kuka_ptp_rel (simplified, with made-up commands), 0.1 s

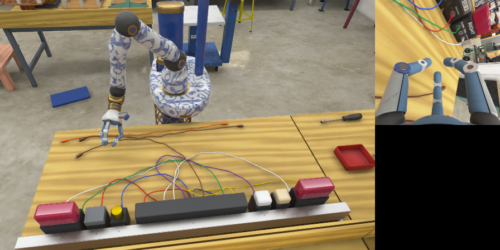R joints 53 37 -12 135 -55 -60 72, 402 -332 89, 83 -20 -52, 5 -90 44, 29, tips 0 -22 147, 20 11 147, -19 11 147. Torso joints 526. Base. Camera 1171 -90 962, -69 10 -72, 12 99 2

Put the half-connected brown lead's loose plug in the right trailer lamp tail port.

PTP_REL {A1 -0.20, A2 -0.21, A3 -0.15, A4 0.40, A5 3.68, A6 0.88, A7 0.14}
GRIP(29.6)
